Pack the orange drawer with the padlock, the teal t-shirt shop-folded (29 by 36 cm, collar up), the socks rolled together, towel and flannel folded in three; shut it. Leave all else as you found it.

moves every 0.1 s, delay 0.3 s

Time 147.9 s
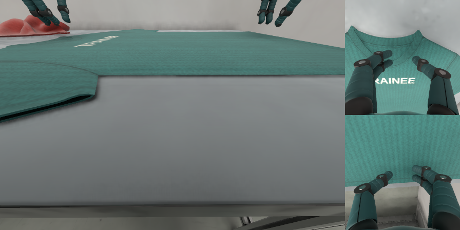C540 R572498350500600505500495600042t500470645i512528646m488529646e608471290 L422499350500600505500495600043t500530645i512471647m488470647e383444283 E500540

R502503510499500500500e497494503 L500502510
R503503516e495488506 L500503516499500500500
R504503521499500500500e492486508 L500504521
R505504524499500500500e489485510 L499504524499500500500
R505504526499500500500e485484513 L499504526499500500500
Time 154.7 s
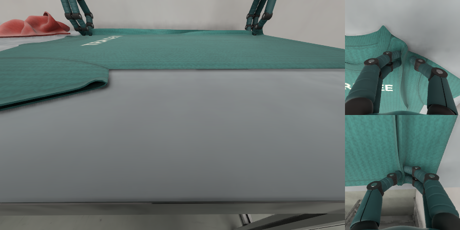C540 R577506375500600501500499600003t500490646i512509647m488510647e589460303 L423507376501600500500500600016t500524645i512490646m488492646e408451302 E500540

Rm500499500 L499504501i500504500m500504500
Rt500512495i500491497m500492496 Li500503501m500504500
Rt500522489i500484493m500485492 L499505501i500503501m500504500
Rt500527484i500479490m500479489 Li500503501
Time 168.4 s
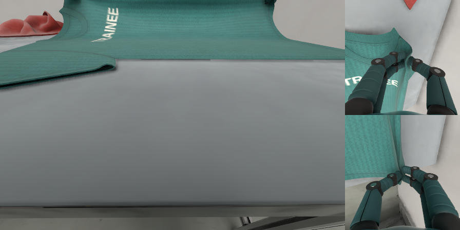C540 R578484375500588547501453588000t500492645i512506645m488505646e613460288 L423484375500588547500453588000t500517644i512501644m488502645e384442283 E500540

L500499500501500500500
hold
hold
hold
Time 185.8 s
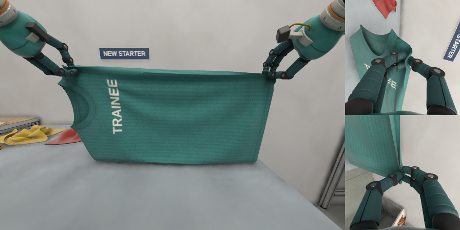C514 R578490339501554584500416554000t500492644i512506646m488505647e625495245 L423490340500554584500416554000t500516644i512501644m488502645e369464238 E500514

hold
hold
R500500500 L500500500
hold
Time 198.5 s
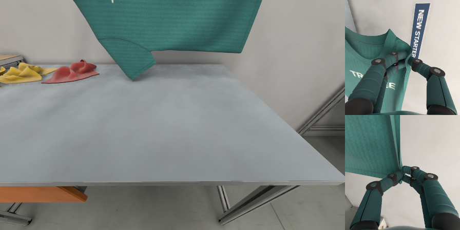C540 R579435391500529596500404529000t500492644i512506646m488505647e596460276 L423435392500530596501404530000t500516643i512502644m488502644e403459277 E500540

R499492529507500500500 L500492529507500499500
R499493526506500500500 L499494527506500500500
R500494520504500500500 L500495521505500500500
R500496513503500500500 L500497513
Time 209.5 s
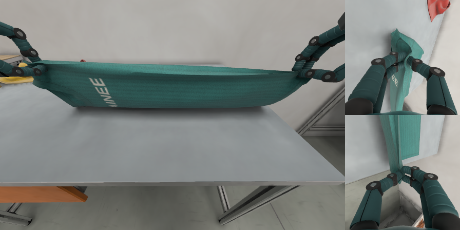C540 R578522312500578563500437578000t500492644i512506646m488505646e632494225 L423522312500578562500438578000t500516643i512501644m488502644e367491227 E500540

R500514485496500500500 L500514485497500500500
R501513485496500500500 L500513485497500500500
R501512485496500500500 L500513485496500499500e497497492
R500513485496500500500 L500513486496500499500
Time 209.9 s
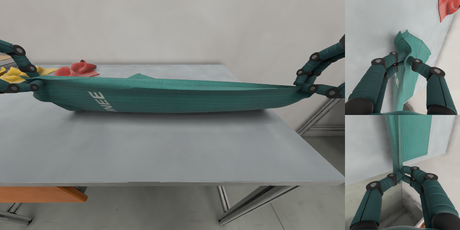C540 R578528305500581558500442581000t500492644i512506645m488505646e633494222 L422529306500582558500442582000t500516643i512501644m488502644e366492223 E500540

R500514486497500500500 L500513486496500500500
R500513486497500500500 L500513486496500501500
R500513485496500500500 L500514485496500500500
R501513485496500500500 L500513485496500500500
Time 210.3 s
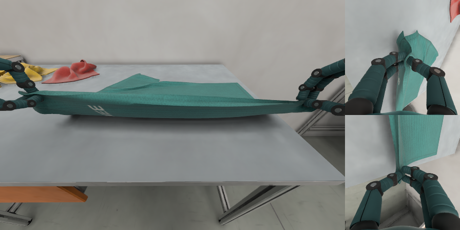C540 R578534298500584553500447584000t500492644i512506645m488505646e634494218 L423534299501585553500447585000t500516643i512501644m488502644e365492220 E500540

R501513485496500500500 L499513486496500500500
R500513486496500500500 L499512487496500500500
R500512488497500500500 L500511488497500500500
R500509491498500500500 L500509490498499500500
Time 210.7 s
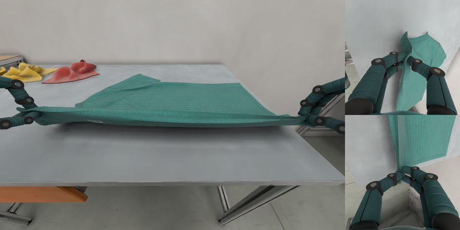C540 R578540292500587549500451587000t500492644i512506645m488505646e635495214 L423540293501588548500452588000t500516643i512501644m488502644e364493216 E500540

R500506494498500500500 L500506493498499500500
R500503497 L500503497
L500501499
hold
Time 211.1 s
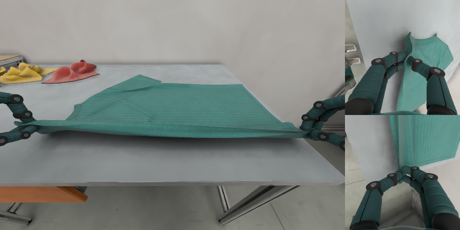C540 R578545287500589545500455589000t500492644i512506645m488505646e635496212 L422545287500590544500456590000t500516643i512501644m488502644e364493214 E500540

hold
hold
R501501498 L500501499
R501502497499500500500 L500503497
R500504495 L500505495499501500500
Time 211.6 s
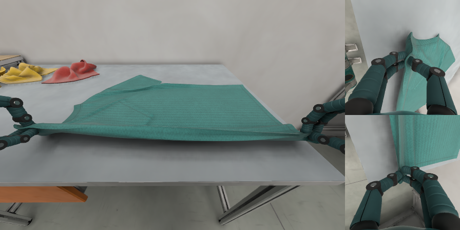C540 R578545286500589545500455589000t500492644i512506645m488505646e635496212 L422545287500590544500456590000t500516643i512501644m488502644e364493214 E500540

R500506494498500500500 L500506494498501500500
R500507493 L500506494498500500500
R500507493498500499500 L500506493
R500507492498500499500 L500507492498500500500
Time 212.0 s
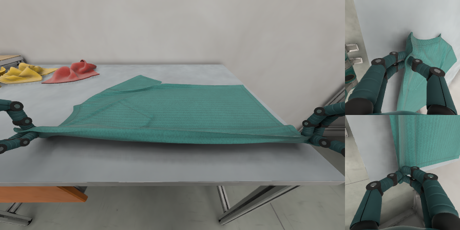C540 R578547284500590543500457590000t500492644i512506645m488505646e635496210 L423547285500591542501458591000t500516643i512501644m488502644e364494213 E500540

R501507492498500500500 L499507493498500500500
R501507492498500500500 L500507493498500500500
R500507493498501500500 L500507493498500500500
R500506493498501500500 L500507493498500500500
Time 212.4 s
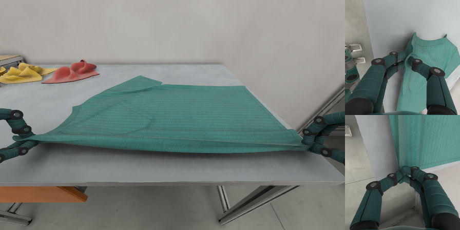C540 R578551281500592540500460592000t500492644i512506645m488505646e635496209 L422550282500592540501460592000t500516643i512501644m488502644e364494211 E500540

R500506493498500500500 L500507493
R501505495 L500505495499500500500
R501504497499500500500 L500503497
hold
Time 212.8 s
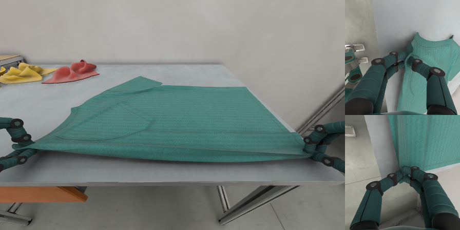C540 R578553278500593538501462593000t500492644i512506645m488505646e635497207 L423553279500593538501462593000t500516643i512501644m488502644e364495209 E500540

hold
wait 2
R500500499
hold
R500500500
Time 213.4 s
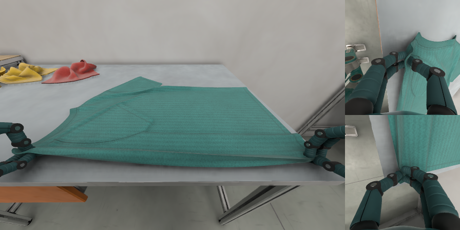C540 R578554277500593537501463593000t500492644i512506645m488505646e635497207 L423554278500593537501463593000t500516643i512501644m488502644e364495209 E500540

Li500516491
Rt500520489i500487493m500485491 Lt500482492i500511494m500511494
R500499499t500504496i500500498m500499497 L499499499t500492497i500495499m500495499
Rt500489501i500512501m500513500 L499499499499500500500t500503501i500481502m500480502
Rt500485501i500515501m500515500 L500499499t500506502i500478502m500479502
R501499500t500484502i500515502m500516501 L500499499t500509503i500480502m500478502
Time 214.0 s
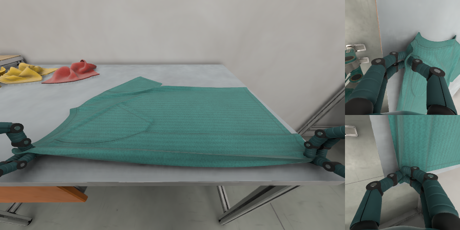C540 R578554277500593537501463593000t500492644i512507645m488506646e635497207 L423554278500593537501462593000t500516643i512500645m488501645e364495209 E500540

R500499499t500492501i500508501m500508501 L500499499t500505502i500490501m500489501
R500499499t500498500i500502500 L500499499i500497500m500496500
R500499499 L500499499m500501500
Rm500499500 L500499499i500501500
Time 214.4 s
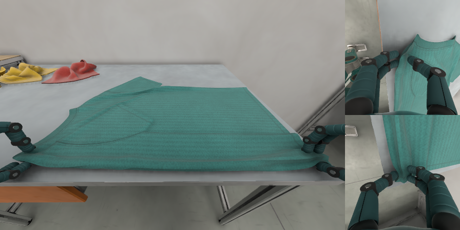C540 R578553277500593537501463593028t500477646i512522647m488522646e635497207 L422553277500593537501463593028t500522646i512478647m488478647e364495209 E500540

R500499499
R500499499500499499500 L500499499
hold
R500499500500500500500
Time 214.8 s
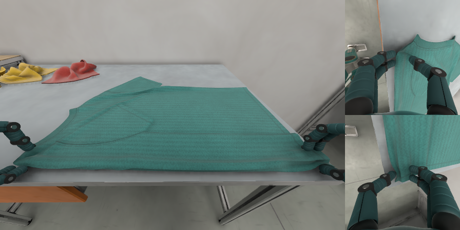C540 R578553276500593537501463593027t500477645i512522646m488522647e635496206 L422553277500593537501463593027t500523646i512478646m488478647e364494209 E500540

hold
R500500500
hold
hold
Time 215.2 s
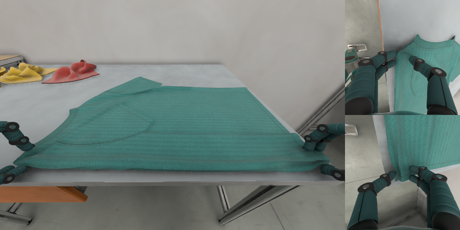C540 R578553276501593537500463593027t500477645i512522646m488521647e635496206 L422553277500593537501463593027t500523646i512479647m488479647e364494209 E500540

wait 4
R500494499499500500500t500494500i500506500m500506500 L501494499499499500500t500505499i500495500m500495500
R500487498497500500500t500492500i500508500m500509500 L501487498497499500500t500508499i500492500m500492500
R499480499495500500500m500508500 L500480498496500501500i500492500
R499475499494500501500 L500475499495500501500m500495500
R499473500495500501500 L501473500494500500500t500502500
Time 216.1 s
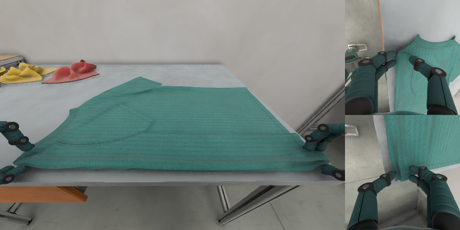C540 R578551276501593536500464593032t500475645i512524646m488524647e636494208 L423551277500593536500464593031t500525646i512477647m488477647e363493210 E500540

R498473502495500500500 L503473502495500500500
R497474505495500500500 L503474505496500500500
R497474508496500500500 L503474508496500500500
R497475511496500500500 L504475511495500500500
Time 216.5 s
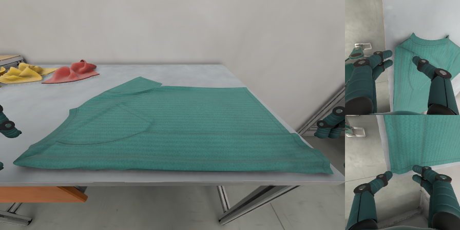C540 R578539276500596528501472596043t500469645i512529647m488530647e637489214 L423539276499596528500472596043t500531645i512470647m488470647e363487217 E500540

R496476514495499500500 L505475513495500500500
R495476517495499500500 L506476517496500500500
R494476520496500500500e492489530 L507477520496500500500e508488529
R493478523496500500500e491484531 L508478522496500500500e508479530
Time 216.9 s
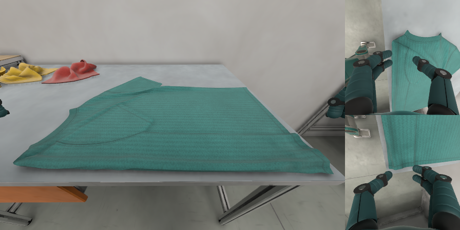C540 R576528280500598521500479598043t500469645i512529647m488530647e635485224 L425527281500598521500479598044t500531645i512470647m488470647e365484227 E500540

R493479525496500500500e490481531 L508478525496500500500e509476530
R492480528496500500500e488480531 L509480528496500499500e512478530
R492480531496500500500e486478531 L510481531496500499500e515483530
R491481534496500500500e484477531 L511482534496500499500e518484532
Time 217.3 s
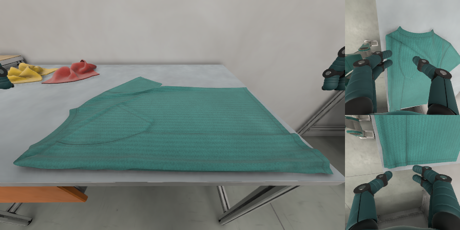C540 R574519288500599516500484599043t500469645i512529647m488530647e631479238 L428519289499599516500484599044t500531645i512470647m488470647e369477240 E500540

R491484536497499500500e481483531 L511484537496500500500e520482531
R491485537497500500500e479484529 L511485538497500500500e521483529
R491487535497500500500e479485526 L511486535498500499500e521484526
R493491529498500500500e482487520 L509491528498500500500e518486520
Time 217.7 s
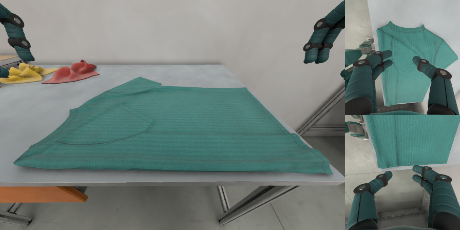C540 R570510304500600509500491600043t500469645i512529647m488530647e624470252 L433510305499600508500492600044t500531645i512470647m488470647e377469254 E500540

R495494520499500500500e488488513 L506495520499500500500e514492514
R498496510e494492506 L503496510
R499500503e499498502 L501500503
hold
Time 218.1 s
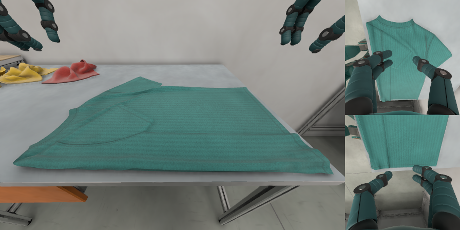C540 R567506316500600504501496600043t500469645i512529647m488530647e616464261 L437506317499600505500495600044t500531645i512470647m488470647e385463263 E500540

L500500500500500500500
hold
B501499499
B508495492
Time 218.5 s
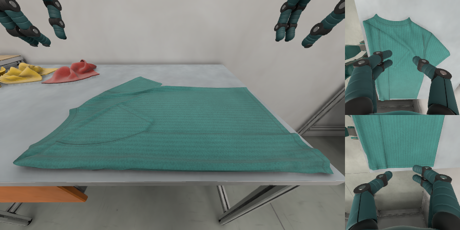C540 R567505318500600505501495600043t500469645i512529647m488530647e616463262 L437505319500600505500495600044t500531645i512470647m488470647e385463264 E500540

L500500500 B520488478
B532479464
B540473454
B544471451
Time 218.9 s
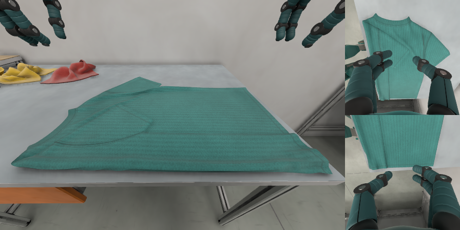C540 R567504318500600505501495600043t500469645i512529647m488530647e618463263 L437505319500600505500495600044t500531645i512470647m488470647e388463268 E500540

B541472453
B534477461
B522485474
B509494489
